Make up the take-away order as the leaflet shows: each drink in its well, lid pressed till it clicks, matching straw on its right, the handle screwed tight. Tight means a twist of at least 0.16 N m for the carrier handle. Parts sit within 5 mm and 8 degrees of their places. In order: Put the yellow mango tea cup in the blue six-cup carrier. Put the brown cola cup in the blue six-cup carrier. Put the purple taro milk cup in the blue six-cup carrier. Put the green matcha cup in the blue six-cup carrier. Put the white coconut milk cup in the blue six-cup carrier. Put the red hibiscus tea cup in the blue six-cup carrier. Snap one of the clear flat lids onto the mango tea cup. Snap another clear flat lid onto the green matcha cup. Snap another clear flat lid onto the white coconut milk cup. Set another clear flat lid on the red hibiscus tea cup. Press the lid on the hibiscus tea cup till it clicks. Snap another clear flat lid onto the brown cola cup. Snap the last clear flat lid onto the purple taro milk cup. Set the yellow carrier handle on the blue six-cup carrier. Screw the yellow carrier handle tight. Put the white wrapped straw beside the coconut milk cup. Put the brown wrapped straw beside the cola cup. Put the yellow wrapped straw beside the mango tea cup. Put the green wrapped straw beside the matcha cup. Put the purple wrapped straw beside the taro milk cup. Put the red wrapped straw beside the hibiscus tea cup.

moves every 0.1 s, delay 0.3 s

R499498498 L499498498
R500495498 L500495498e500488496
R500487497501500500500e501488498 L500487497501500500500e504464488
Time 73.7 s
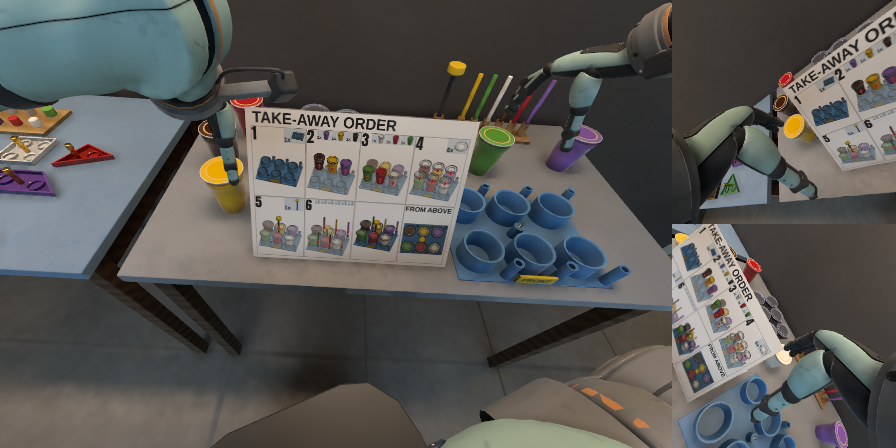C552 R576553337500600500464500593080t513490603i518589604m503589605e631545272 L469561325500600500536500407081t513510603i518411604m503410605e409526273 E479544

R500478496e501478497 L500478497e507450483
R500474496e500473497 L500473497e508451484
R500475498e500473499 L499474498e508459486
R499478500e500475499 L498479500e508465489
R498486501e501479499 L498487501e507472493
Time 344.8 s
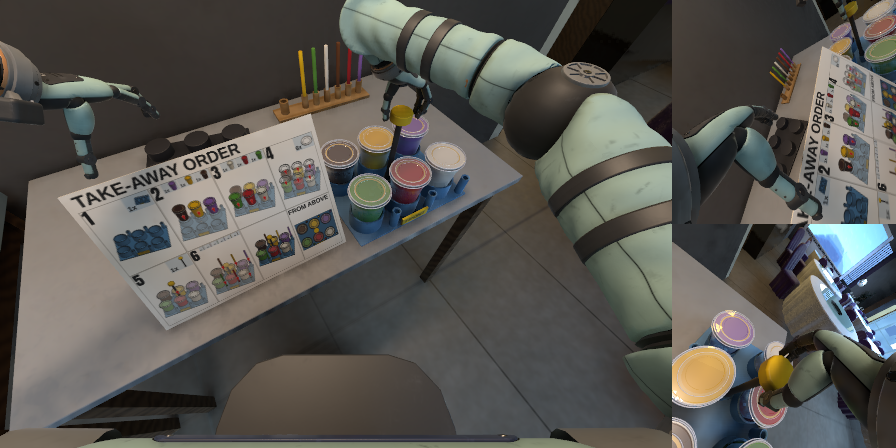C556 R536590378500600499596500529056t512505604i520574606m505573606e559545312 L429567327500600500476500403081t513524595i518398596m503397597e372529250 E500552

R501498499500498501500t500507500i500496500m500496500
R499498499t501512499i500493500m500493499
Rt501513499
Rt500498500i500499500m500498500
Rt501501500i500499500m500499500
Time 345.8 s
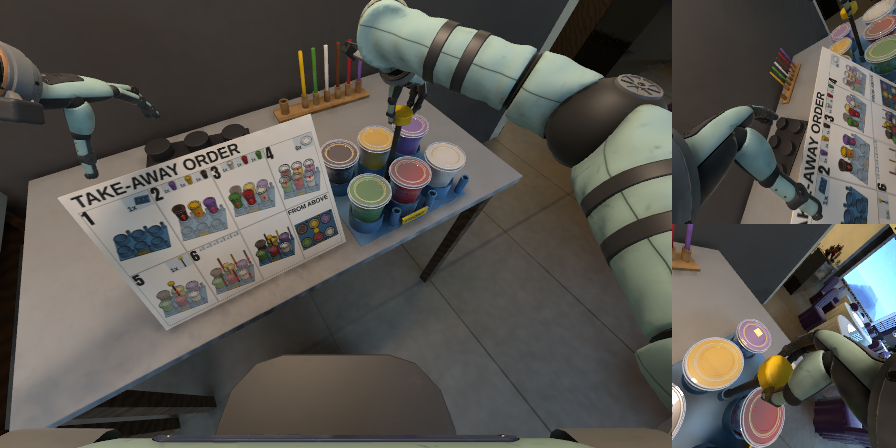C556 R536590378500600500579500561041t512512604i520565605m505566605e572548312 L429567327500600500476500403081t513524595i518398596m503397597e372529250 E500552

R502499499500526500500t503515498m500493499
R502499498500525500500t506515498m499493499
R502498498500515500500
R502498498500506500500t511515498
hold
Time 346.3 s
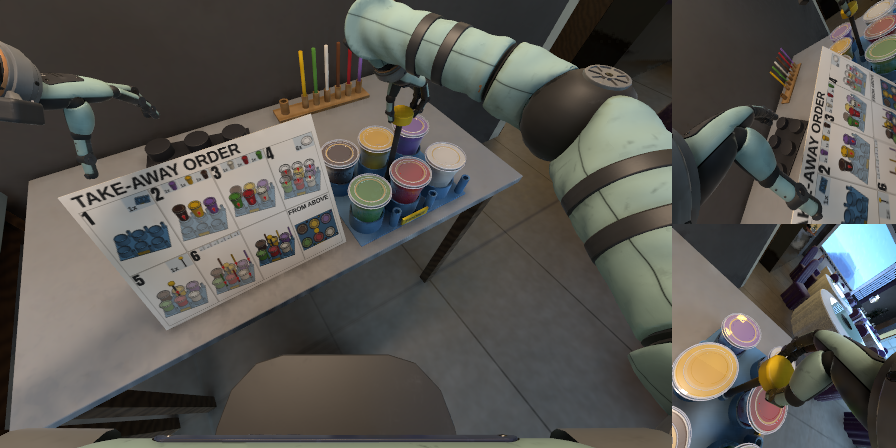C556 R537590378500600500596500530040t506513604i521565605m506566605e562546313 L429567327500600500476500403081t513524595i518398596m503397597e372529250 E500552

hold
Rt509511499i499495499m499495499
Rt503504500i499498500m500498500
Rt499500500i500501500m500501500
Rt500499500i500502500m500502500
R501499498t500499500i500502500m500502500
Rt501498500i500503500m500503500
Rt502495500i500506500m500506500
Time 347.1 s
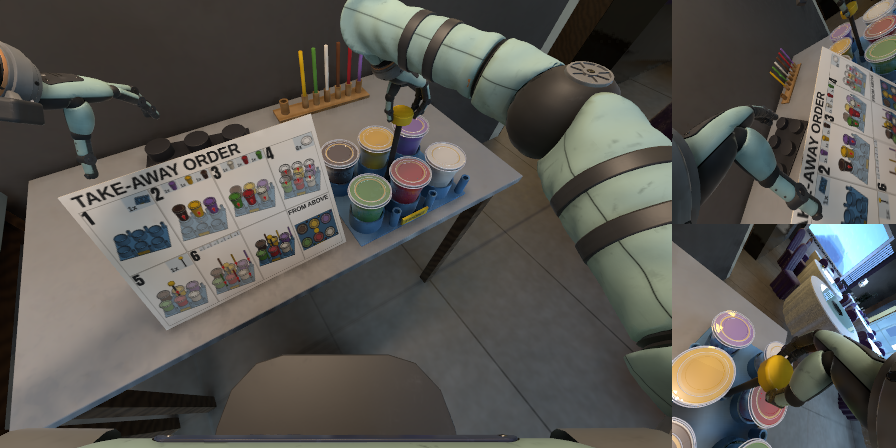C556 R537590378500600500597500525043t506511604i521566605m505567605e560545312 L429567327500600500476500403081t513524595i518398596m503397597e372529250 E500552

Rt504493500i499506500m500506500
Rt505495500
Rt504498500
Ri500501500
hold
Rt501500500
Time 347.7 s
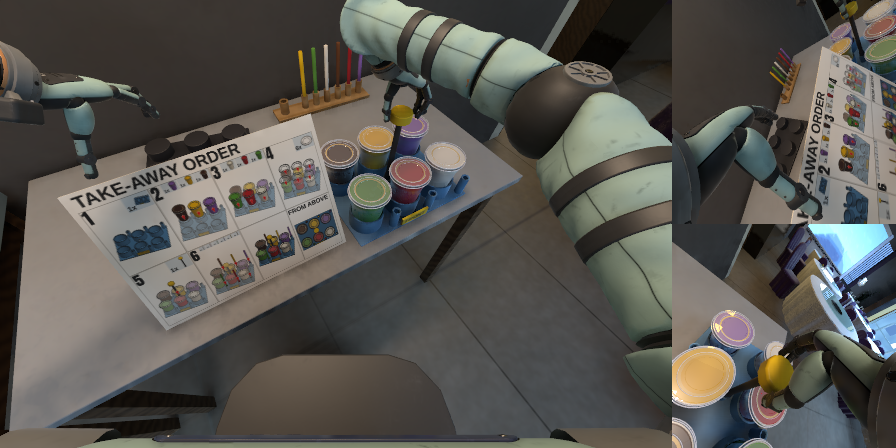C556 R537590378500600500597500524055t510505604i520572605m505573605e560545312 L429567327500600500476500403081t513524595i518398596m503397597e372529250 E500552

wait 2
R501498499500484500500t501503500i500499500
R501498499500469500500t501507500i500497500m500497500
R502498498500465500500t500504500m500498500
R502498498500467500500t500504500m500498500
R501499499501479500500t500508500i500496500m500496500
Rt500500501i500499500m500498500
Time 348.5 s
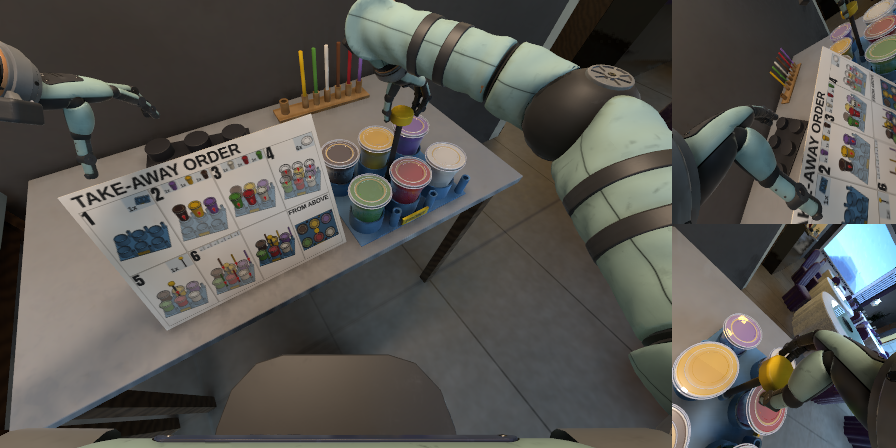C556 R537590378500600500589500546053t513507604i520572605m505573605e567546312 L429567327501600500476500403081t513524595i518398596m503397597e372529250 E500552

hold
Rt500498500
hold
hold
R502498498t500505500i500495500m500495500
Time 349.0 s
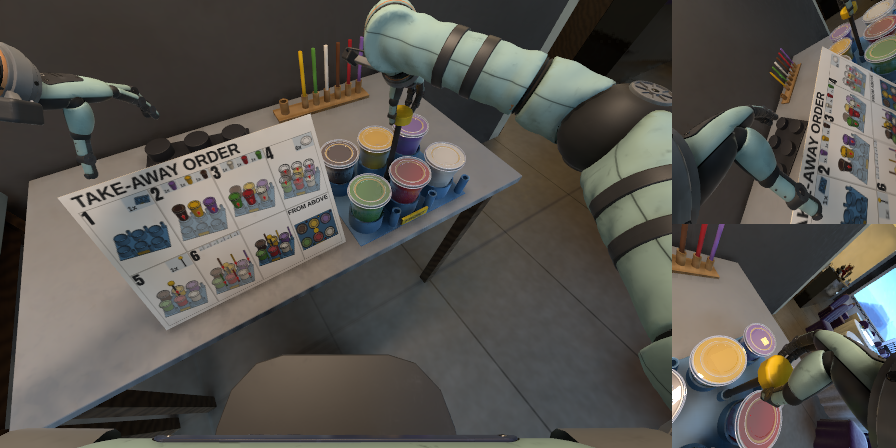C556 R536590378501600500570499572047t513510605i520569605m505569605e576549311 L429567327500600500476500403081t513524595i518398596m503397597e372529250 E500552

hold
Rt500501500i500495500m500495500
Rt500499500i500495500m500499500
R501498499500505501500t500505500i500498500m500498500
R501498499499515501500t500512499i499497500m500496499
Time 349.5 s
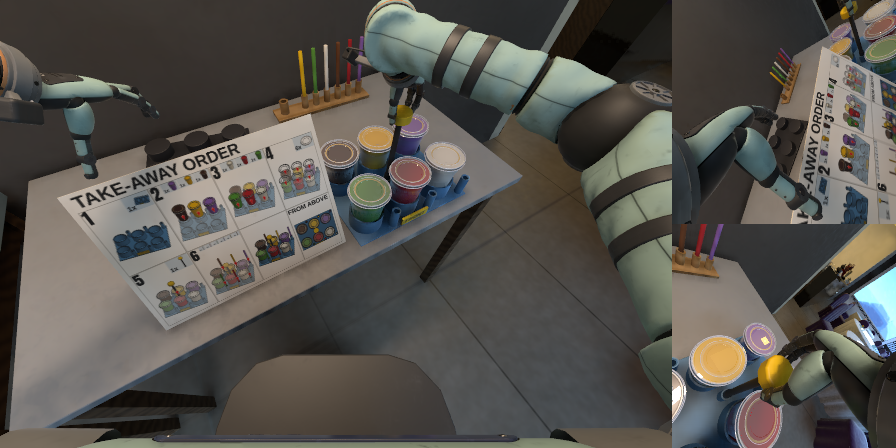C556 R536590378500600500570499572043t513511605i520566605m505566605e576549311 L429567327500600500476500403081t513524595i518398596m503397597e372529250 E500552

R501499498499522500500t501517498i499495499m500494498
R501499498500524500500t503515498m500494498
R502499498501524500500t505515498i499493499m500492498
R502498498500524499500t508514498m499491498
R502498498500519500500t510514498
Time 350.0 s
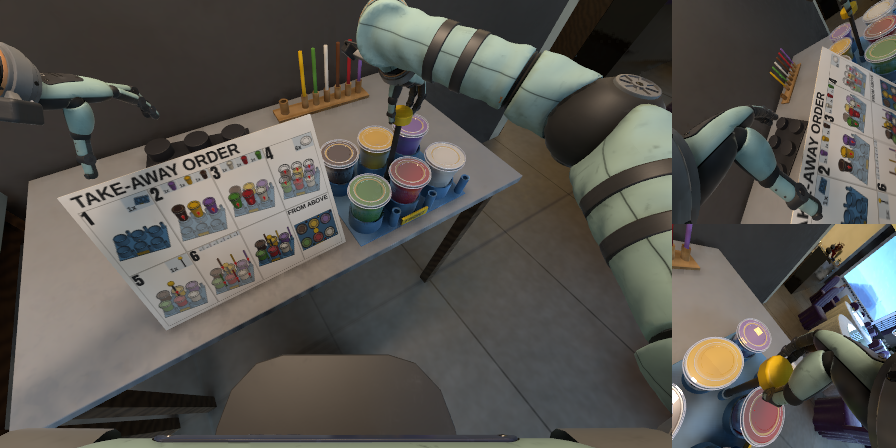C556 R536590378500600499582501557040t510512604i520565605m506565605e571547312 L428567327500600500476500403081t513524595i518398596m503397597e372529250 E500552

R501498499501510500500t512515498i498493499
R501498499
R501498499500501500500t515515498i497492499m499493499
hold
Rt508507500i499496500m500497500
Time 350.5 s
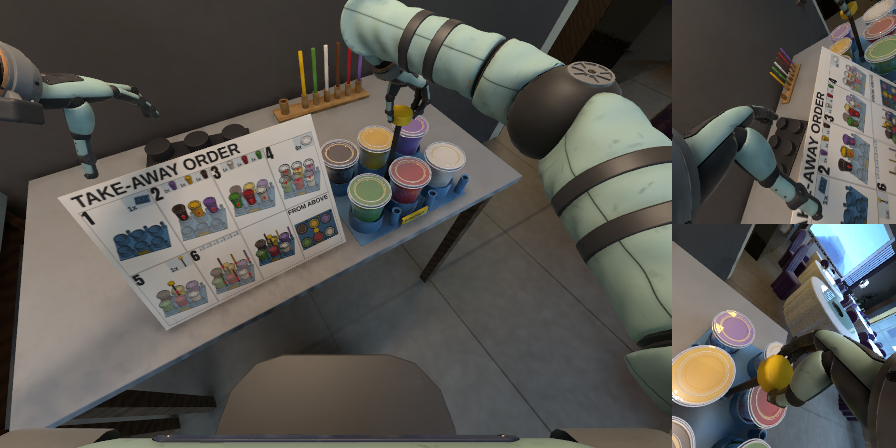C556 R537590378500600500597500526039t505513604i521564605m506564605e560545313 L429567327500600500476500403081t513524595i518398596m503397597e372529250 E500552

Rt499500500i501500500m501500500
Rt499499500i501501500m500501500
Rt500499500i500502500m500502500
Rt501498500i500502500m500503500
Rt502497500i500503500m500503500
Rt505492501i500507500m500507500
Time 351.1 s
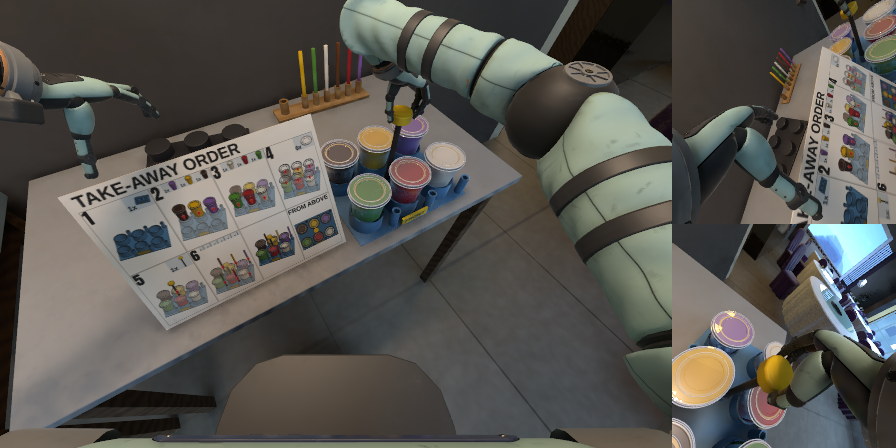C556 R537590378500600500597500525041t504511604i521566606m506565605e560545313 L428567327500600500476500403081t513524595i518398596m503397597e372529250 E500552

Rt506494501
Rt506497501i499505500
Rt504500500
hold
hold
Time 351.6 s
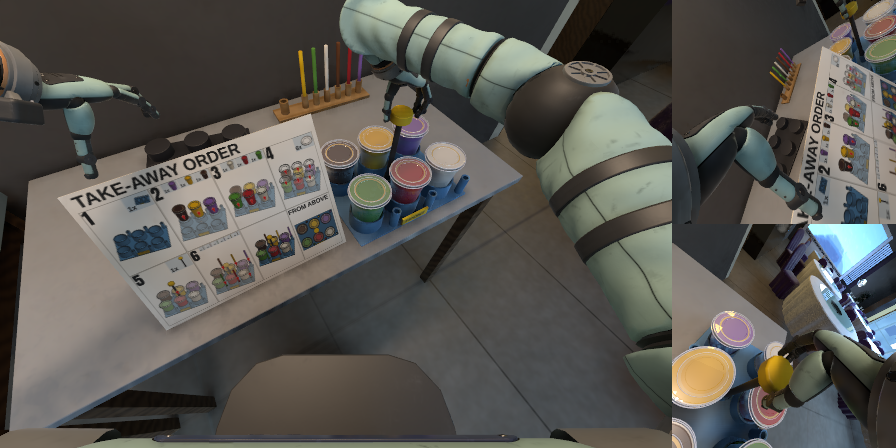C556 R537590378500600500597500525056t510504605i521573606m506573605e559545312 L429567327500600500476500403081t513524595i518398596m503397597e372529250 E500552

Rt501500500
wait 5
R501498497
hold
hold
hold
R501488499t500505500i500496500m500494500
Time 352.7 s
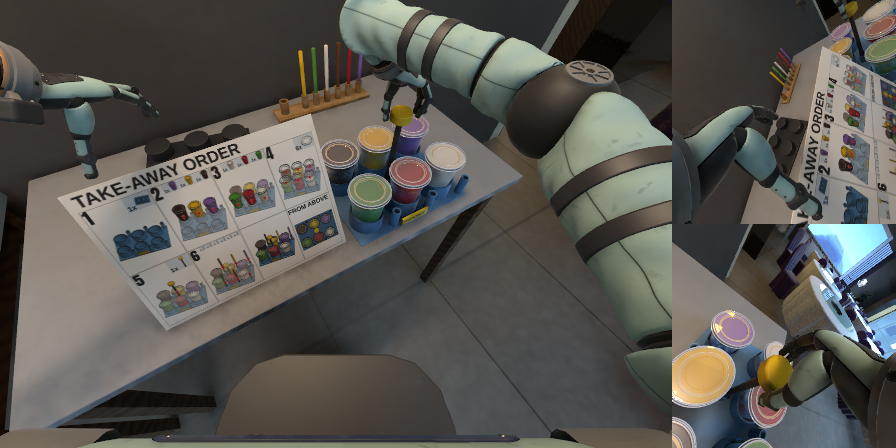C556 R536590378500600500597500525056t512505605i520574606m506573605e560545312 L429567327500600500476500403081t513524595i518398596m503397597e372529250 E500552

R501478499t500510500i500490500m500489500
R501473498t500511500i500489500m500488500e496479498
R501472497t500510500i500490500m500495500e495476498
R502476498t500503500m500495500e494481498
R502483498t500503500
R501491498i500497499m500497499
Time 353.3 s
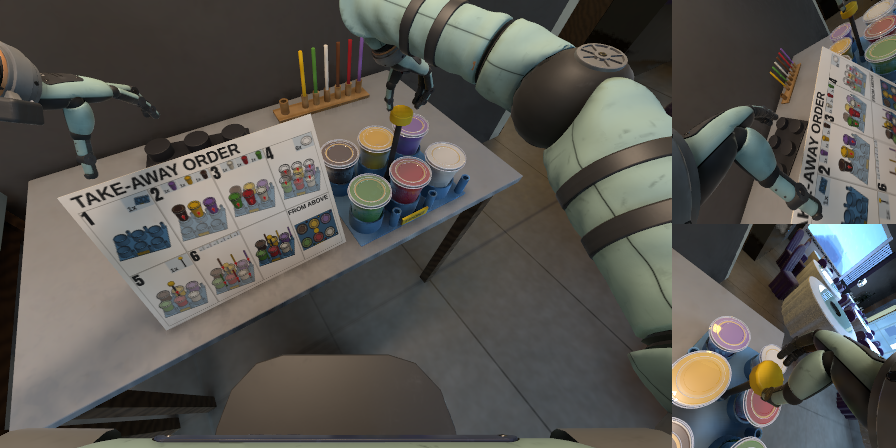C556 R536581378500600500597500525037t512514605i520564606m506563606e559537312 L429567327500600500476500403081t513524595i518398596m503397597e372529250 E500552

R501496499t501507499i499496499m500496499
R501498499t500502500i500499500m500499500
Rm500501501
Ri500502500m500502500 B500500501
Ri500501500 B502496506
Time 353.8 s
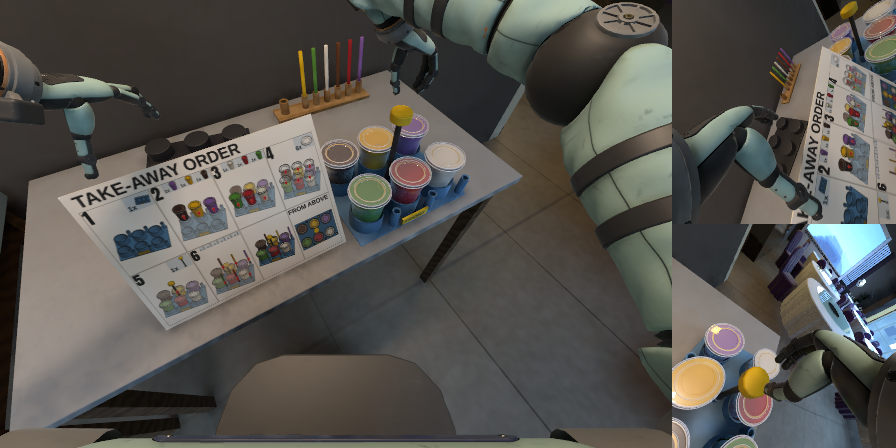C556 R537575378500600500597500525027t513518605i520558605m506559605e558534311 L429567327500600500476500403081t513524595i518398596m503397597e372529250 E500552

B507490516
B512483527
B517476538
B522470548
B527465557
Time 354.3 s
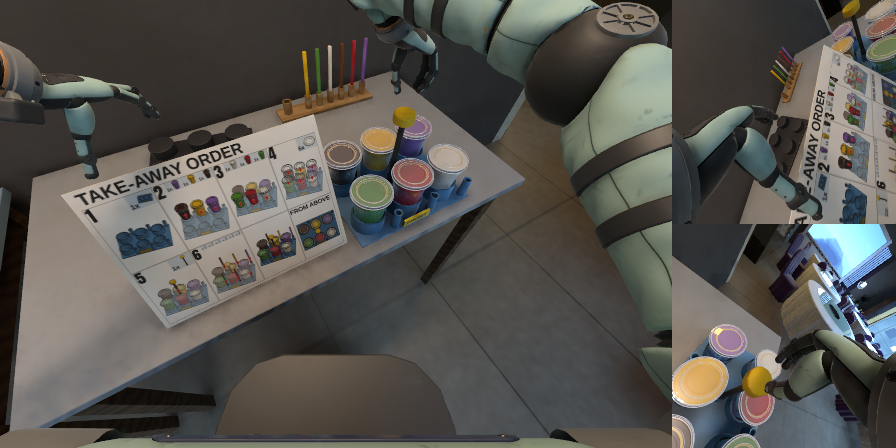C556 R537575378500600500597500525027t513519605i520559605m506560605e559534312 L429567327501600501476501403081t513524595i518398596m503397597e373529251 E500552

B530460564
B532457570
B535455574
B536453577
B537453577
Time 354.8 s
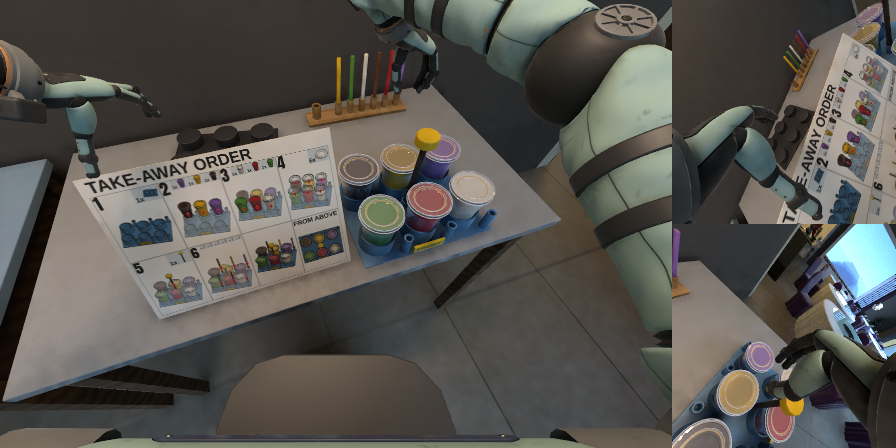C556 R537575378500600500597500525027t513519605i520560605m506560605e558534312 L429567327500600500476500403081t513524595i518398596m503397597e372529251 E500552

B536454576
B535455574
B532457569
B529461563
B525466555
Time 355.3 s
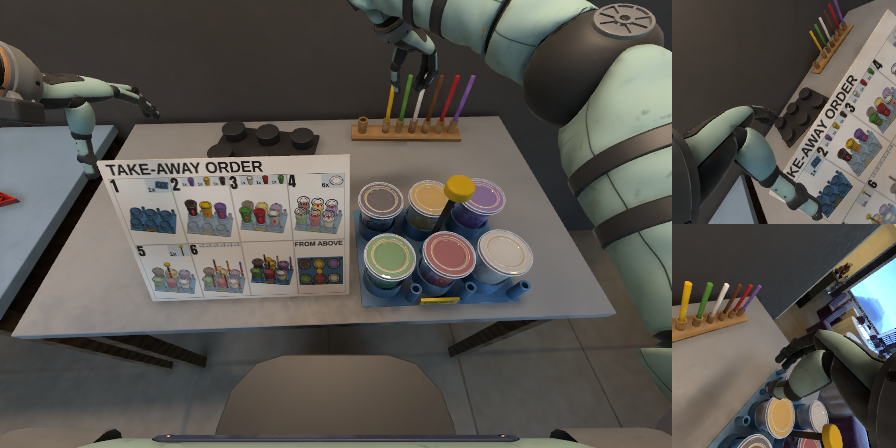C556 R536575378500600500597500525027t513519605i520560605m506560605e557534315 L428567327500600500476500403081t513524595i518398596m503397597e373529248 E500552

B521471546
B517477536
B512484526
B506492514
hold
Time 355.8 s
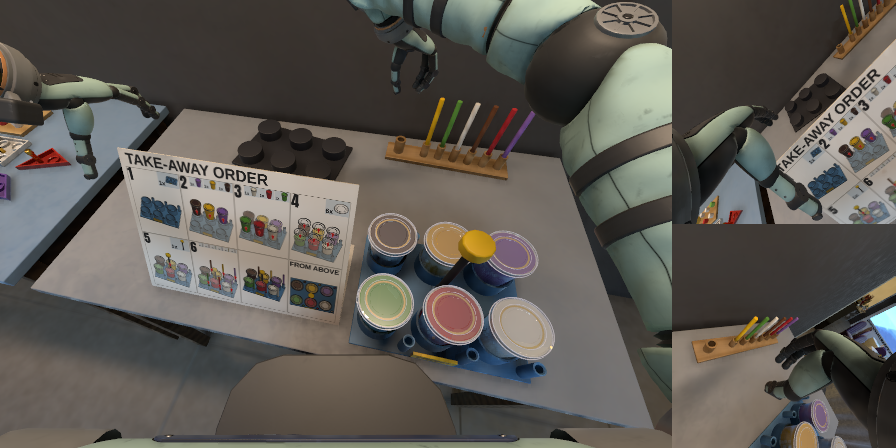C556 R536575378500600500597500525027t513519605i520560605m506560605e557534311 L428567327500600500476500403081t513524595i518398596m503397597e371529249 E500552

hold
hold
hold
hold
hold
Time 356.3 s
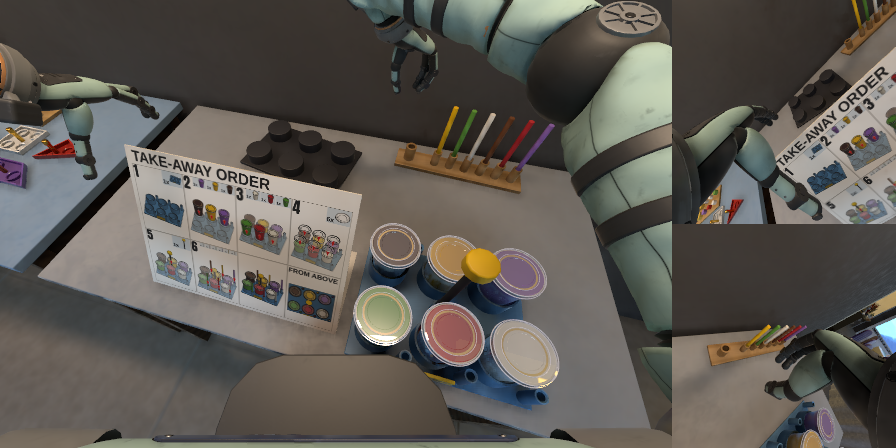C556 R536575378500600500597500525027t513519605i520560605m506560605e558533311 L428567326500600500476500403081t513524595i518398596m503397597e372529249 E500552

hold
hold
hold
hold
R508500500500496500500
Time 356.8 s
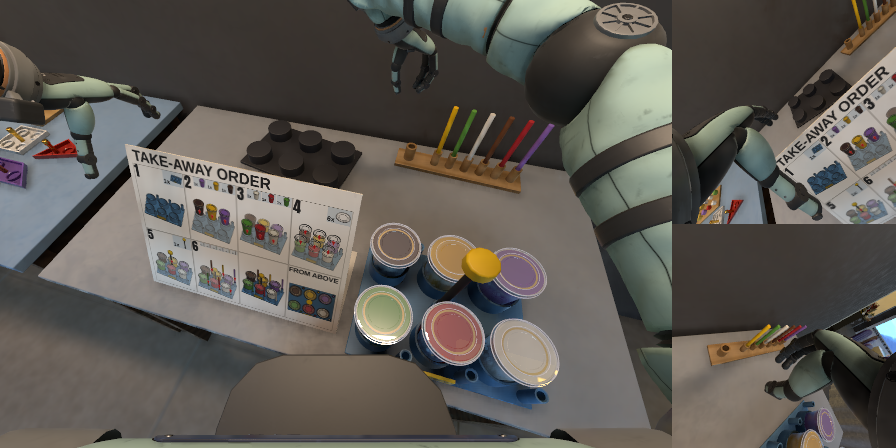C556 R536575378500600500597500525027t513519605i520560605m506560605e558534311 L429567327500600500476500403081t513524595i518398596m503397597e372529250 E500552

R516502502500491500500
R523502504500487500500
R526503504500484501500
R527503504500483501500
R528502505500483500500
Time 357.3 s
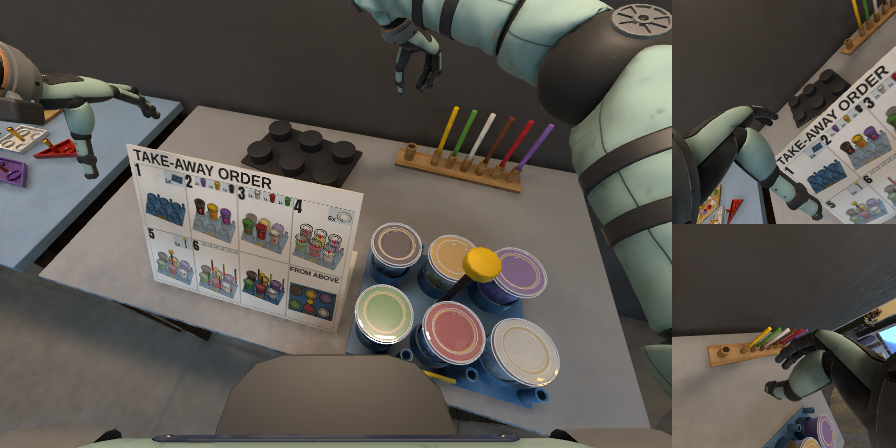C556 R540576379500600500595500531027t513519605i520560605m506560605e563534311 L429567327501600500476500403081t513524595i518398596m503397597e372529250 E500552

R528502505500483500500
R527503505500482500500
R528504505501482500500
R528504505501483501500
R528503505500483501500
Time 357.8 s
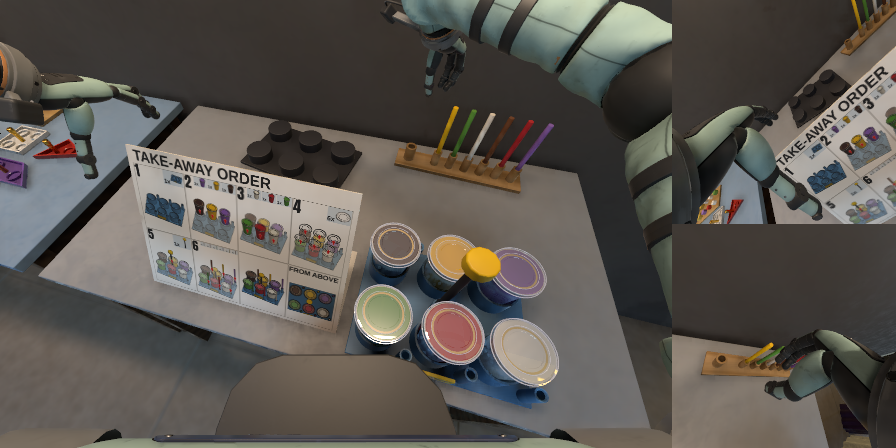C556 R555578383500600499578500562027t513519605i520560605m506560605e585539308 L428567327500600500476500403081t513524595i518398596m503397597e372529250 E500552

R528503505500482500500
R528503505500482500500
R527503505500483500500
R527503505500483500500
R527503506500482500500
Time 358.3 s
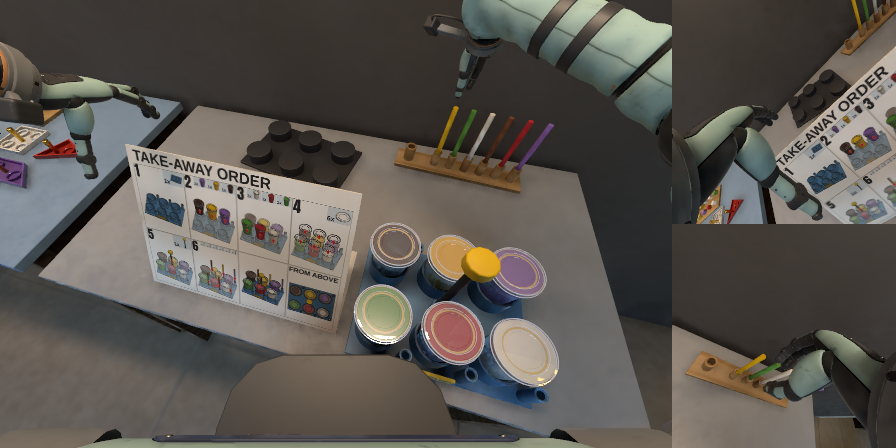C556 R570581386500600500553500585027t513519605i520560605m506560605e599544302 L428567327500600500476500403081t513524595i518398596m503397597e372529250 E500552

R528503506501482500500
R527503505501483500500
R525502504501484500500
R522502504500486500500
R517501503500489500500
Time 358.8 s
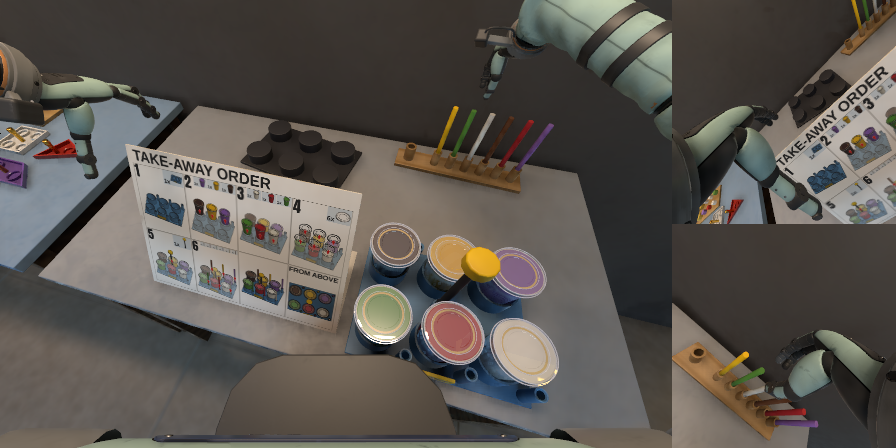C556 R583583390500600500525500597027t513519605i520560605m506560605e605547298 L428567327500600500476500403081t513524595i518398596m503397597e372529250 E500552

R511501501501493500500
R505500499501496500500
R502498499500499500500
hold
hold
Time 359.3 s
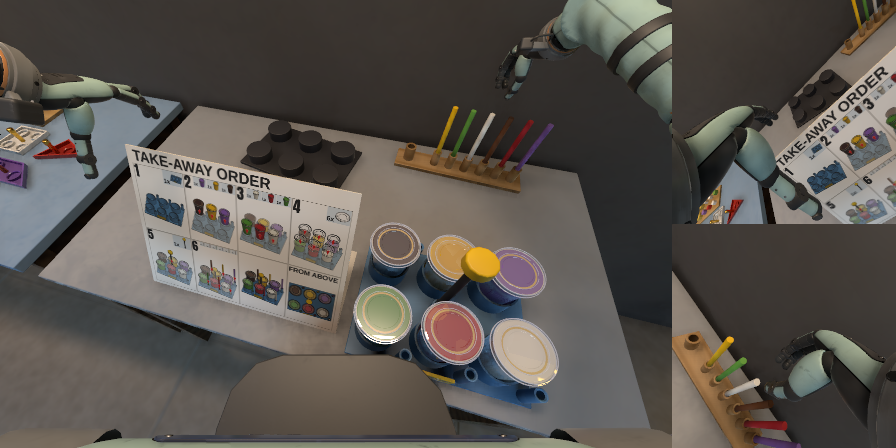C556 R593585392500600500502500600027t513519605i520560605m506560605e607550297 L428567327500600500476500403081t513524595i518398596m503397597e371529250 E500552

hold
hold
hold
R499498499
hold
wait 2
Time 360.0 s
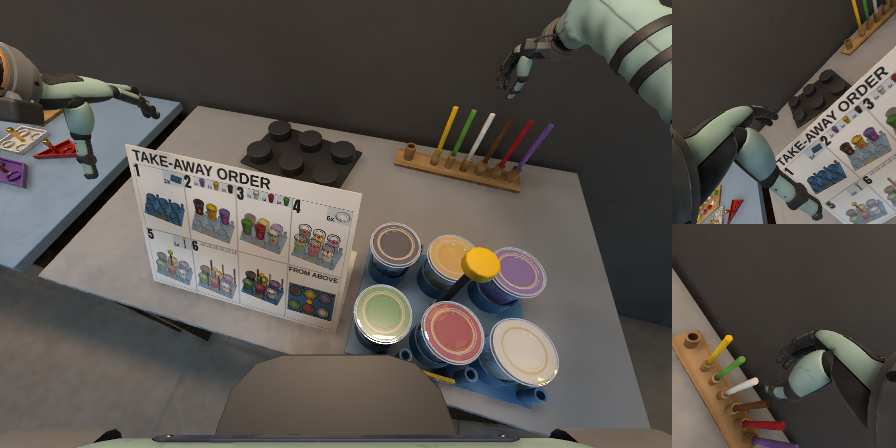C556 R594585392500600500502500600027t513519605i520560605m506560605e607550297 L428567327500600500476500403081t513524595i518398596m503397597e372529250 E500552

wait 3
R499508499
R499517499
R500524499
R500527499
R500526498
R501522498
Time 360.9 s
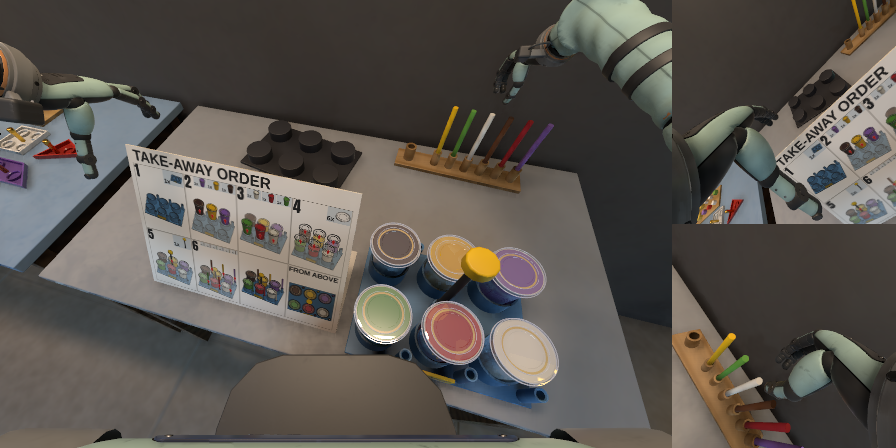C556 R593588393500600500502500600027t513519605i520560605m506560605e607552297 L428567327500600500476500403081t513524595i518398596m503397597e372529250 E500552

R500516498
R500510499
R500505499
hold
hold
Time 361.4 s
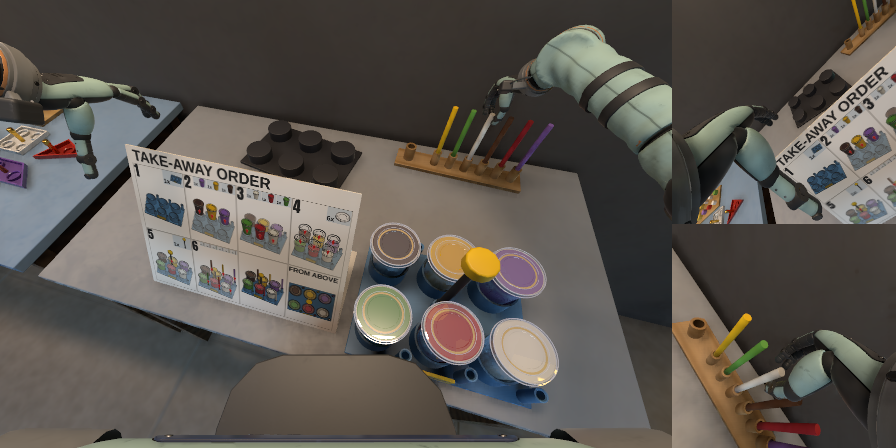C556 R593602393500600500502500600027t513519605i520560605m506560605e607558296 L428567327500600500476500403081t513524595i518398596m503397597e371529250 E500552

hold
Rt500506500i500495500m500496500
hold
Rt500506500i500495500m500496501
Rt500505500i500495500m500496501
Rt500505500i500495500m500495500
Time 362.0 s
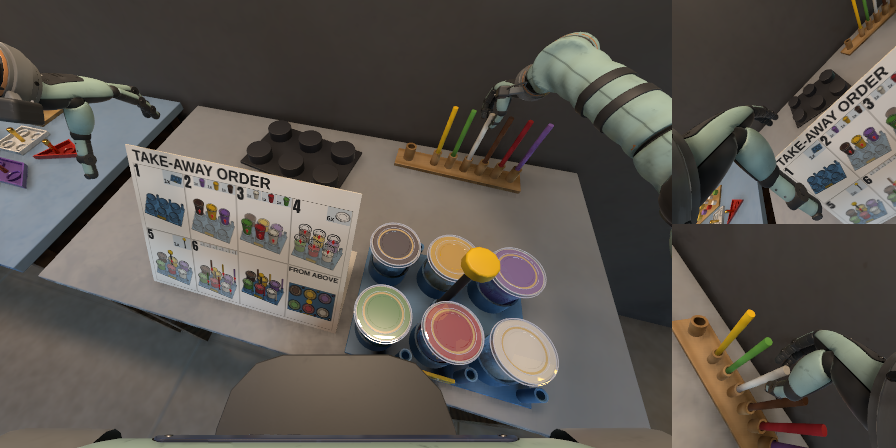C556 R593603393500600500502500600023t513522605i520557605m506558605e606559296 L428567327500600500476500403081t513524595i518398596m503397597e372529250 E500552

Rt500505500i500495500m500494500
Rt500505500i500495500m500494500
Rt500505500i500495500m500494500
Rt500501500i500494500m500499500
Rt500503499i500497500m500498499
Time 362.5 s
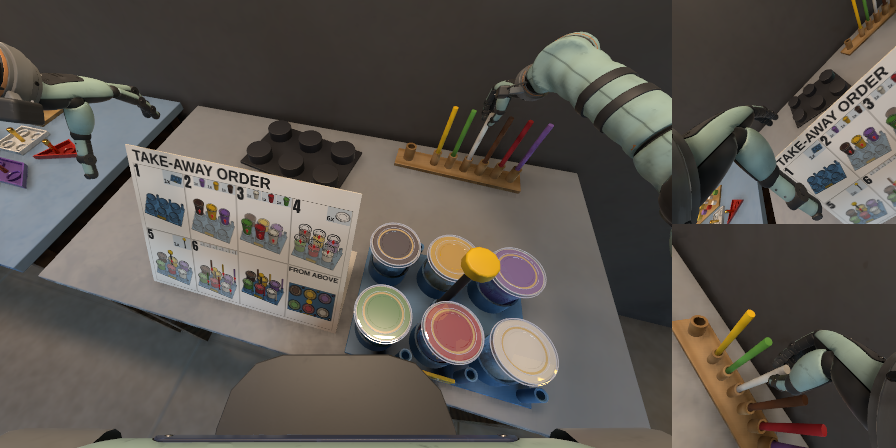C556 R593603393500600500502500600009t513529605i520550605m506551606e606559296 L428567327500600500476500403081t513524595i518398596m503397597e372529250 E500552

Ri499500499
Rt500504499m500497499
hold
hold
R500485498
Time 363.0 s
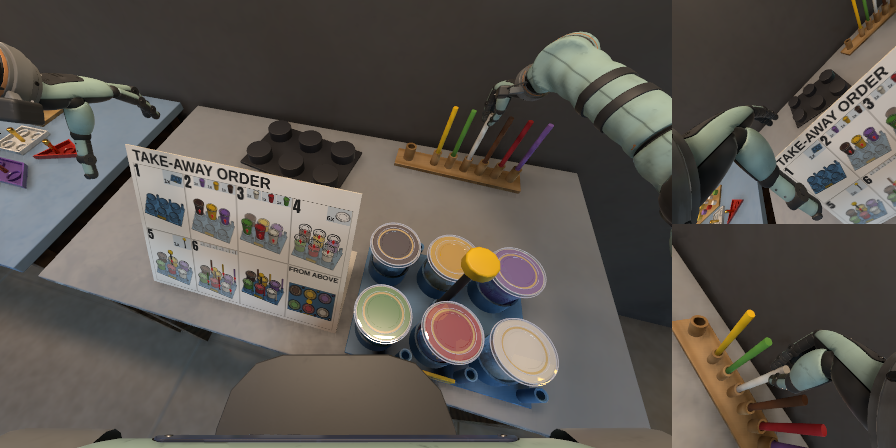C556 R593603393500600500502500600006t513530605i520547605m506549606e606559296 L428567327500600500476500403081t513524595i518398596m503397597e372529250 E500552

R500470498
R500457498
R500449499
R500446499e495472504
R500445498
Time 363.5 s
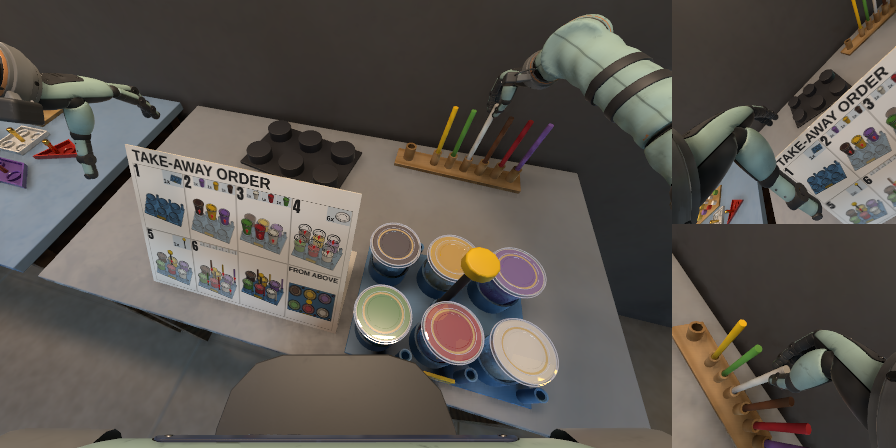C556 R593592392500600500502500600006t513530605i520548605m506549606e607554296 L428567327500600500476500403081t513524595i518398596m503397597e371529250 E500552

R500444498
R500445499
R500450499
R500456498
R500467498
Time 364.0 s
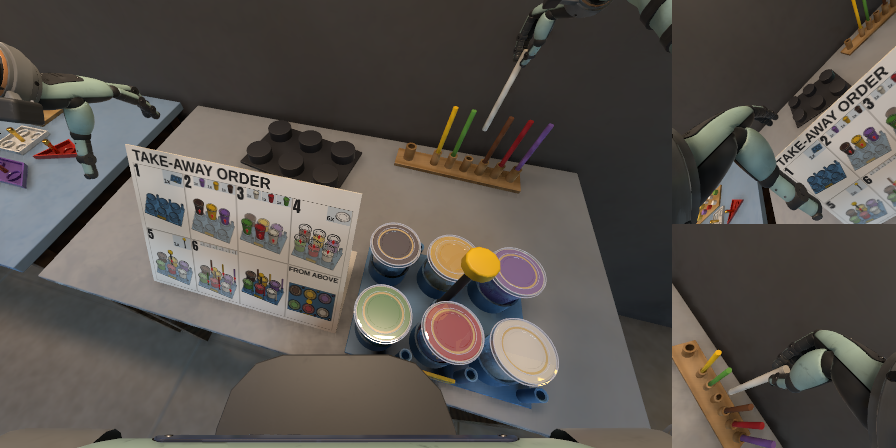C556 R593563393500600500501500600006t513530605i520548605m506549606e603539299 L428567327500600500476500403081t513524595i518398596m503397597e372529250 E500552

R500477499
R500488499
hold
hold
hold
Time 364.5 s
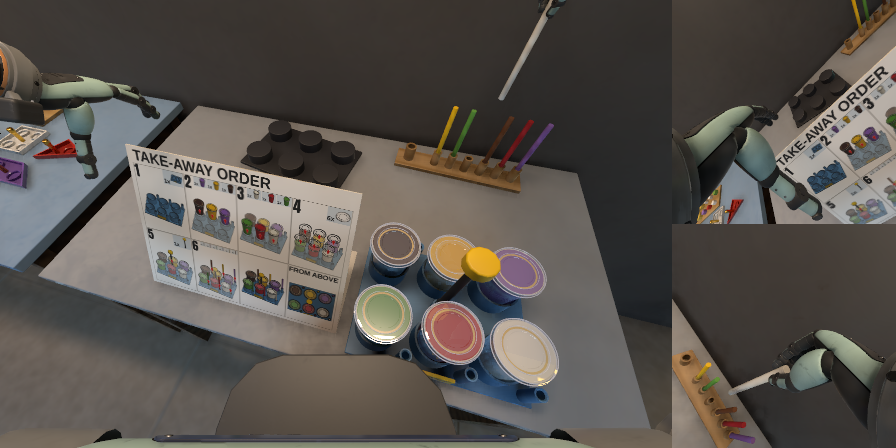C556 R593548393500600500501500600006t513530605i520548605m506549606e597531301 L428567327500600500476500403081t513524595i518398596m503397597e372529250 E500552

R500498498
B498500497
B494500487
B487500473
B480500459
B474501447
B469501438
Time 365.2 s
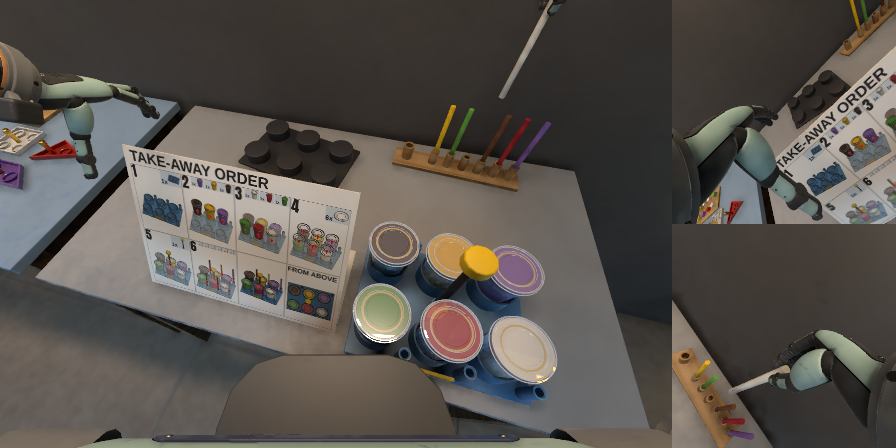C557 R593548392500600500502500600006t513530605i520548605m506549606e599531297 L429567326501600500476500403081t513524595i518398596m503397597e372529249 E500552

B466501432
B464502428
B464502427
B466501430
B469501436
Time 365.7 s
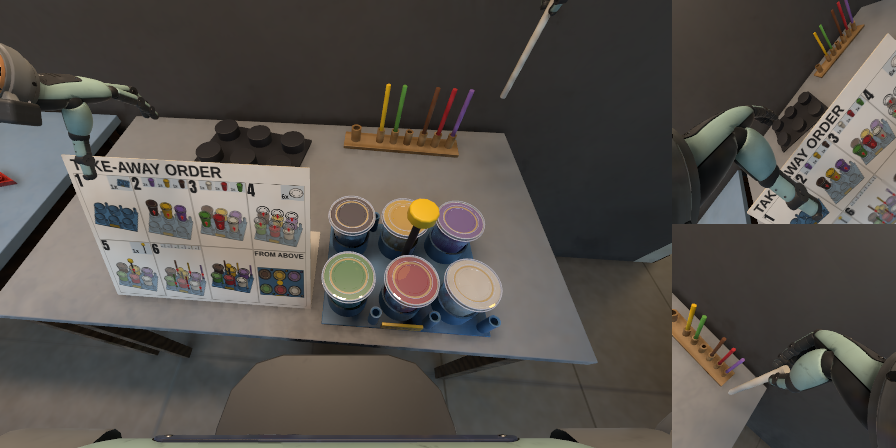C556 R593547392500600500502500600006t513530605i520548605m506549606e597531301 L428566326500600500476500403081t513524595i518398596m503397597e371529249 E500552

B473501445
B478501456
B484500469
B492500483
hold
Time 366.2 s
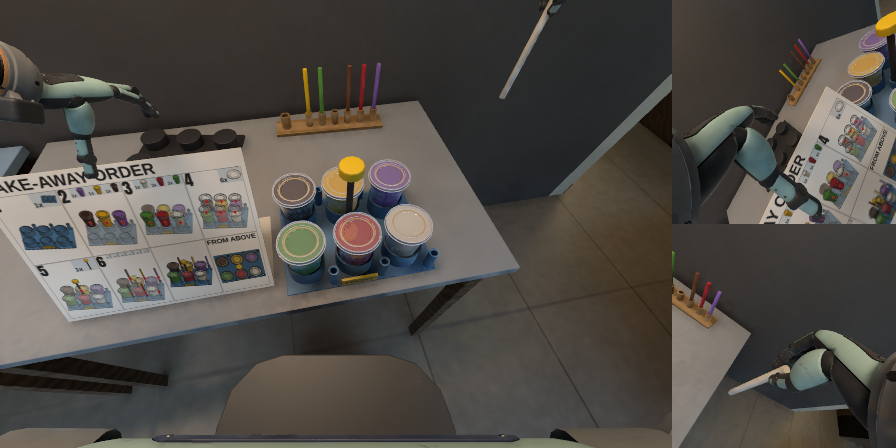C556 R593547393500600500502500600006t513530605i520548605m506549606e597531300 L428567327500600500476500403081t513524595i518398596m503397597e371529252 E500552

hold
hold
hold
hold
hold
